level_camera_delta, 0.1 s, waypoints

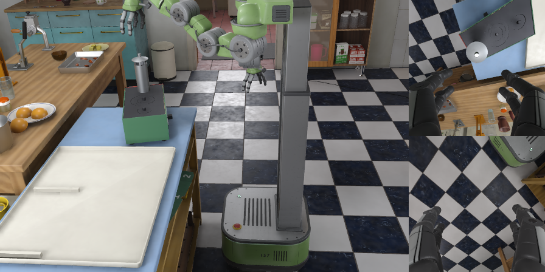R 248 1032 2420, 0 100 0, -77 0 -64, 126, tips 18 -74 147, 18 74 147, -18 74 147, -18 -74 147. L -359 529 1984, -15 99 7, -38 1 -93, 89, tips 19 53 147, 18 -53 147, -18 -53 146, -18 53 147. Base. Camera 1756, -3 49 87, 100 5 0

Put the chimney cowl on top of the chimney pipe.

done
